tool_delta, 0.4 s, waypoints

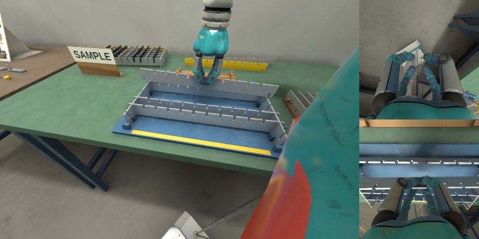R 74 177 351, -3 100 1, 56 2 -83, 2, tips 0 -7 123, 7 0 123, 0 9 123, -9 0 122. L -480 105 -123, 0 100 0, -85 0 53, 27, tips 0 20 123, 20 0 123, 0 -20 123, -20 0 123. Base. Head -44 44. Camera 270, 0 69 72, 100 0 0

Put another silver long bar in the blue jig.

R497501507500500500498t500519487i474500480m500473480r526500480 L500500500500500500501t500500500i500500500m500501500r500500501
